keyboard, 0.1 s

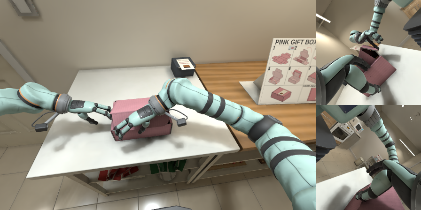R -79 371 211, -41 91 -11, -80 -41 -44, 58, tips 11 3 104, 18 74 105, 4 74 105. L -194 391 281, 41 91 7, -90 42 -13, 54, tips 13 -6 105, 18 -72 105, 4 -73 105. Base. Head -8 38. Camera 1324, 2 74 68, 100 -2 0

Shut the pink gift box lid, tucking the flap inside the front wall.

R> r1 w2 e1 x1 thumb 1 1 0 L> x15 middle 0 0 -1
